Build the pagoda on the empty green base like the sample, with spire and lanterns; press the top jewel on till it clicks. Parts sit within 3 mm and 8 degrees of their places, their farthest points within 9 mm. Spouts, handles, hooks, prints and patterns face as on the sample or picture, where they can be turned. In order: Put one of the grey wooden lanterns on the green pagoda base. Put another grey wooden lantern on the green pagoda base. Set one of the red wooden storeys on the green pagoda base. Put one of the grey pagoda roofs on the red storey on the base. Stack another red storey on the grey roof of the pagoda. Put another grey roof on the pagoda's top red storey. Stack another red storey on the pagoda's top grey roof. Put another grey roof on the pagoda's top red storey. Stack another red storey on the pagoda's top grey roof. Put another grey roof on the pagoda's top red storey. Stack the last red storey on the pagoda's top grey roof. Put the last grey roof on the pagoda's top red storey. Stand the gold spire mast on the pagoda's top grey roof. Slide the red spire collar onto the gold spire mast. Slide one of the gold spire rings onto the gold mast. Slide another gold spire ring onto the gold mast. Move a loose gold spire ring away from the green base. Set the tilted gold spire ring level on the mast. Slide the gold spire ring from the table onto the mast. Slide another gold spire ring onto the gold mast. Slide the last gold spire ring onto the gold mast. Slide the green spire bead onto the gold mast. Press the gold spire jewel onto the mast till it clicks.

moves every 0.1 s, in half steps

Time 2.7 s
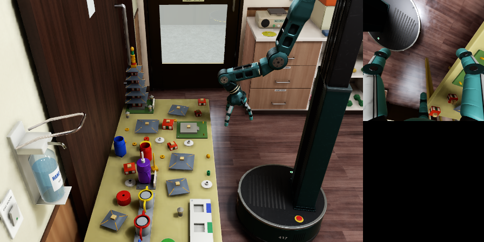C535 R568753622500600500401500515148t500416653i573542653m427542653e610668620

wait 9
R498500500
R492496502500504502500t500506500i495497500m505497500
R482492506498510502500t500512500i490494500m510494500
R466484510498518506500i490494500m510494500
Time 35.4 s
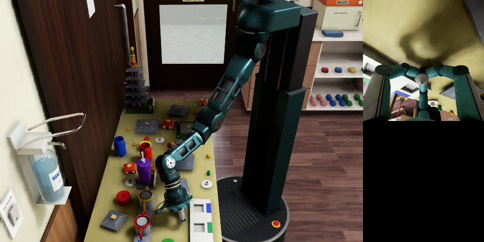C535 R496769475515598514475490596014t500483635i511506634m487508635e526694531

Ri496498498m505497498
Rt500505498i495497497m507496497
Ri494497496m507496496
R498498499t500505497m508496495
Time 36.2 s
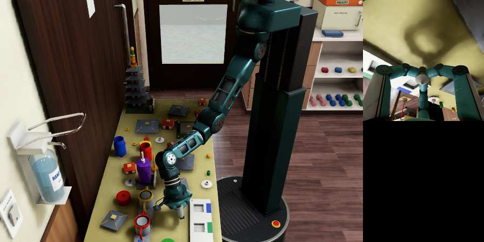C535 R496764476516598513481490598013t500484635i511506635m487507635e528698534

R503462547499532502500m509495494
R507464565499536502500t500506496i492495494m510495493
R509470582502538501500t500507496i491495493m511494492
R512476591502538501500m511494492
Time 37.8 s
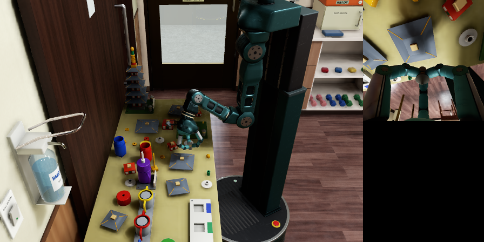C535 R507750555514599494576493564013t500484635i511507635m487507635e571723579

R518494610503536502500i491495494m512495491
R518494610503536502500
R520494610503536502500
R522494611506536502500m512495491
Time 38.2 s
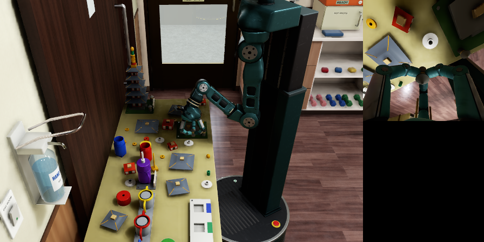C535 R512748581509599491592495538013t500484635i511506635m487507635e577723576

R522494608508536503500m512495491
R524496605509536504500m512495491
R530502604509536504500m512495491
R532510604509536504500m512495491
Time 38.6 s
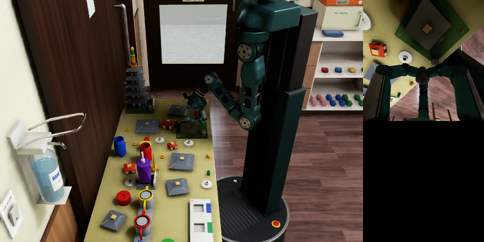C535 R518747604504600493599497511013t500484635i511506635m487507635e576723573

R531518605508536503500m512495491
R530528604508534503500m512495491
R525540594509532502500m512495491
R521548578507530500500m512495491
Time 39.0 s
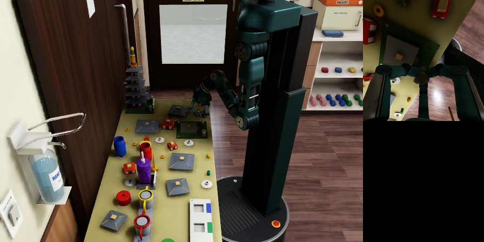C535 R524753625500600497599499485013t500484635i511506635m487507635e573723573

R513546550507522500500m512495491
R506538525506514499500m512495491
R501522508m512495491
Rm512495491
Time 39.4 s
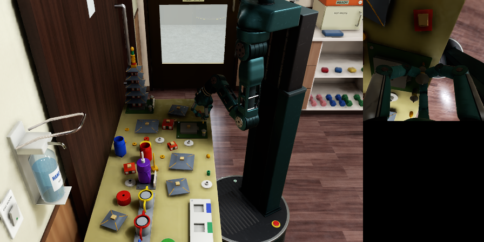C535 R526760632500600499596500473013t500484635i511506635m487507635e573723572

R499500502502500501500m512495491
R500500500m512495491
Rm512495491
R500502500m512495491
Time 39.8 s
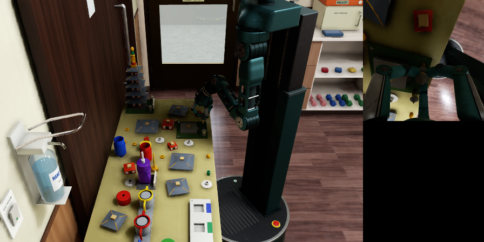C535 R526760632500600500596500473013t500484635i511506635m487507635e573723572

R502506501500500497500m512495491
R503512500496500495500m512495491
R503516500m512495491
R501518498m512495491
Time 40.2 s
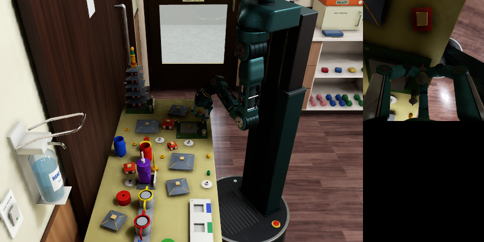C535 R527763632502600498596498473013t500484635i511506635m487507635e573723572

R500516500m512495491
R500516500m513495491
R500516500m513496491
R500516500m513496491
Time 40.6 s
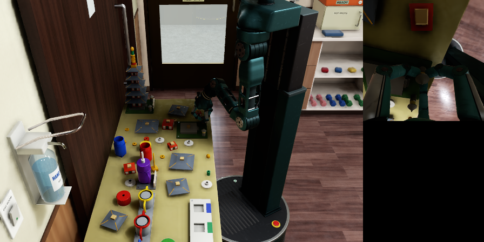C535 R527766632502600498596498473013t500484635i511506635m487507635e573723571

R500514500m513496491
R500510500m513496491
Rm513496491
R500508500498500499500m513496491
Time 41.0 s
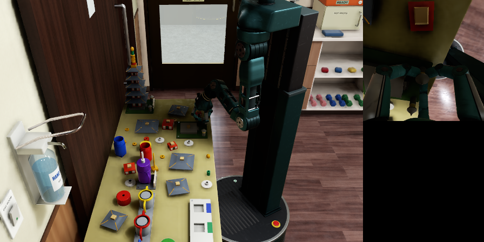C535 R527768632502600499596498473013t500484635i511507635m487507635e573723571

Rm513496491
Rt500506497m513496491
R500506500t500505498i493496496m510497494
R500504500t500502499i498499499m504499498
R500500500t500499500i501500500m499500500
hold
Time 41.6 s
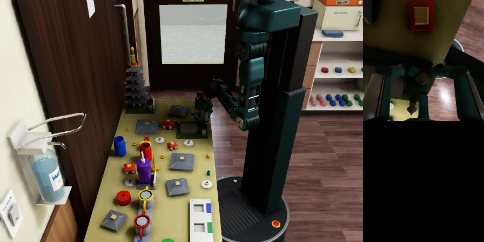C535 R527768632502600498596497473014t500483635i512507635m487508635e573723571

Rt500498500i502501500m498501500
Rt500497500i502501500m498501500
R500496500t500494500i507504500m494503500
R500486500t500493501i508505501m494504501
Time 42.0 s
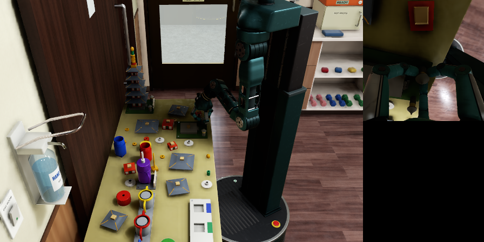C535 R527767632502600498596497473023t500479635i516509635m483510635e573723572

R500472500t500495501
R498458499500498500500m497502501
R493448500500496500500i502501501
R471446499500490500500
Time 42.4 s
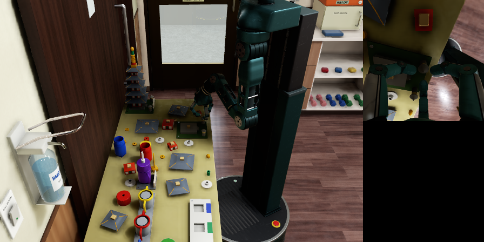C535 R526759632502600498597497474032t500475636i521512636m479512636e572723574

R448448496500486500500
R426450495500482500500
R412452494500480503500
R404462491500480503500
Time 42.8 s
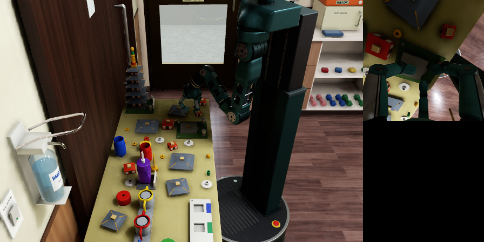C535 R509747631502600499599498489033t500475636i521512636m479512636e564723585

R403476490500478503500
R400496490499476502500
R401512489499478502500
R408526489500480503500
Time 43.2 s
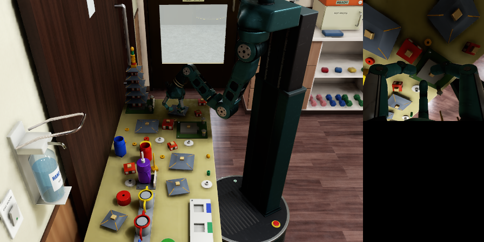C535 R487747628502600499600498505033t500475636i521512636m479512636e552720593

R424534491500482503500
R452534494500488503500
R477528498500492503500
R493516500
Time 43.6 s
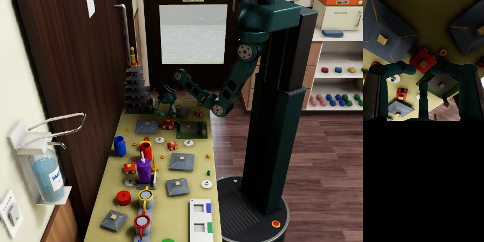C535 R478753627501600500599499514033t500475636i521512636m479512636e546718595

hold
hold
R500500500
R500502500
R500512500
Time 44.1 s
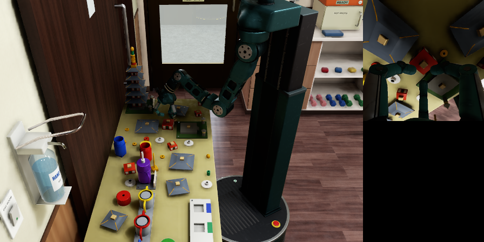C535 R478754627500600500599500514033t500475636i521512636m479512636e546718594

R500522500500500503500
R500532500
R500536500t500504500i498499500m502499500
R500534500t500506500i496498500m504498500
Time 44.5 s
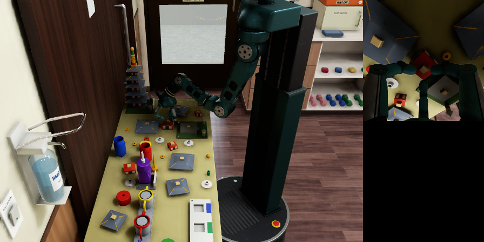C535 R478760627499600500599501514032t500475636i521512636m479512636e548719593

R500528500
R500520500t500504500i496498500m504498500
R500512500t500503500i496498500m504498500
R500506500t500503500i496498500m499500500
